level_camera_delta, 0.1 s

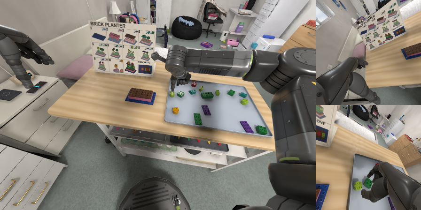R 109 372 441, -4 100 1, 57 2 82, 25, tips 15 19 124, 15 75 125, 6 43 74, -10 40 66, -21 39 60. L -336 184 270, 1 100 0, 20 0 -98, 96, tips 15 12 123, 21 -106 124, 4 -106 125, -13 -107 122, -28 -104 102. Base. Head -11 40. Camera 447, 3 77 64, 100 -4 0

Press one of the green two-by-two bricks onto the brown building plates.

R534512504499510497499t500500500i500500500m500500500r500500499l500500500 L500500500 B500500500 E501500
